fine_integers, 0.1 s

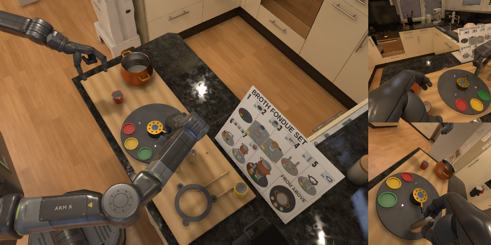R 583 -166 131, 0 0 -100, 7 100 0, 18, tips 15 30 124, 24 63 125, 6 63 125, -10 43 56, -22 42 51. L 442 169 246, 0 -53 -85, -100 0 0, 66, tips 15 -7 125, 24 -87 126, 6 -87 125, -10 -40 66, -22 -39 59. Base. Camera 310 -640 1074, 30 45 -84, 84 -55 0
58269,-16619,13116,1067,31358,-64,1824,1549,2960,12387,2408,6289,12509,638,6280,12524,-1031,4290,5578,-2192,4160,5103,44174,16909,24639,19058,-19044,5477,6571,1523,-654,12457,2359,-8723,12551,613,-8726,12501,-978,-3988,6603,-2155,-3901,5938,0,0,0

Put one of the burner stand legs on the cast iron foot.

55554,-14481,13306,-3316,31281,10,333,1686,4203,12047,2285,5593,12304,612,5615,12282,-1054,4322,5565,-2150,4157,5093,44166,16914,24582,19067,-19040,5458,6605,1537,-624,12457,2351,-8764,12551,610,-8710,12531,-979,-3990,6610,-2137,-3901,5947,10,2,1
